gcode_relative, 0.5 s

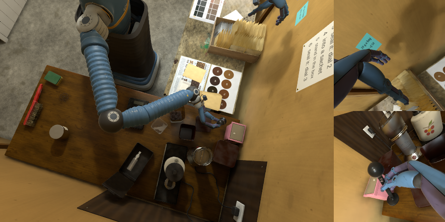R 857 -497 860, 99 -2 -14, -6 -96 -29, 3, tips 15 32 144, 23 49 142, 6 50 143, -11 48 137. L 874 -13 1158, 0 0 -100, -100 0 0, 116, tips 15 27 139, 23 -111 142, 6 -111 142, -11 -112 137. Camera 600 -772 1982, -5 22 -97, 96 28 1

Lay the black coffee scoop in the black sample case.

T1 G91 G1 X-15.8 Y-14.4 Z14.2 A15.9 B-11.7 C-7.7 S0.0
T2 G91 G1 X-0.4 Y-0.6 Z0.3
